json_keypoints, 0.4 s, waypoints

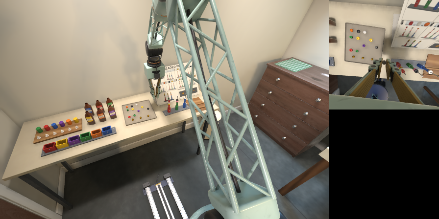R 883 -90 168, 1 1 -100, -4 -100 -1, 14. Camera 58 178 803, 69 -28 -67, -38 -92 0
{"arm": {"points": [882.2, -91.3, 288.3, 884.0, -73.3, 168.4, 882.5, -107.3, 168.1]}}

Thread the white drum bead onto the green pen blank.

{"arm": {"points": [840.9, -249.3, 311.4, 841.6, -234.8, 191.4, 840.3, -264.1, 191.5]}}
